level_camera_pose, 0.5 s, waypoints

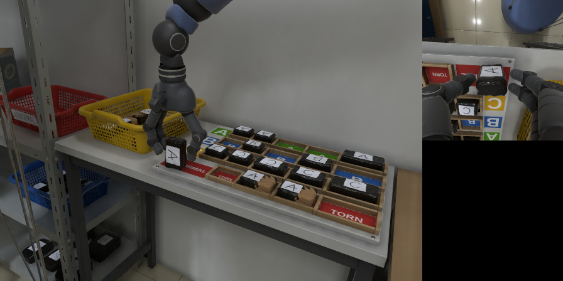R -69 342 742, 4 100 8, -87 0 49, 65, tips 0 -45 177, 15 43 178, -15 43 178. Base. Camera 398, 2 39 92, 100 -5 0
R483586436504600508413500549065t500500500i500500500m500500500 B500500500

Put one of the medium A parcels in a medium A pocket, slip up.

R481586434526583549413499549065i500500501
